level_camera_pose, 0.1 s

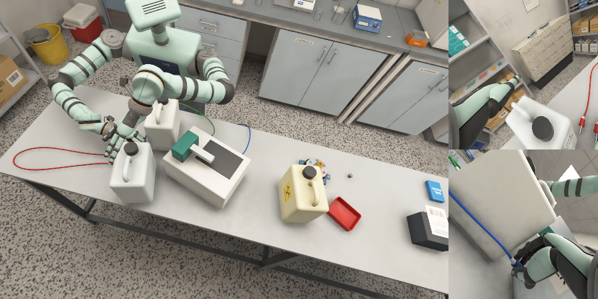R -248 797 487, 50 84 -21, 85 -53 -7, 10, tips 12 26 104, 21 47 106, 6 50 105. L -239 602 393, -24 97 8, 34 0 94, 25, tips 47 -87 62, 23 -121 81, 4 -129 86. Base. Camera 853, 9 85 52, 99 -11 0
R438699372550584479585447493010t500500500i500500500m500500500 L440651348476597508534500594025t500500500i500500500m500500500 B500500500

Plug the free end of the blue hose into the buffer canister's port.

R438699371550584479585447493000t502513496i498491497m500495498 Lt499500500i500501501m500501501
